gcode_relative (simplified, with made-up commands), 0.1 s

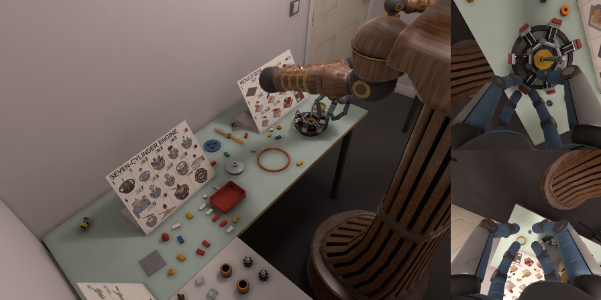R 435 -302 1116, 0 0 -100, 10 100 0, 43, tips 0 -32 179, 32 0 179, 0 31 179, -32 0 179. L 474 -60 904, 11 24 -96, 82 53 23, 51, tips 0 43 178, 22 -1 181, 0 -27 179, -20 0 180. Base. Camera -408 981 1965, 64 -32 -70, -52 -85 -9

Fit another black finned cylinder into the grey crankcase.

T1 G91 G1 X0.0 Y0.0 Z0.0 A0.0 B0.0 C0.0 S43.1
T2 G91 G1 X0.5 Y0.5 Z-1.0 A0.0 B0.0 C0.0 S51.9
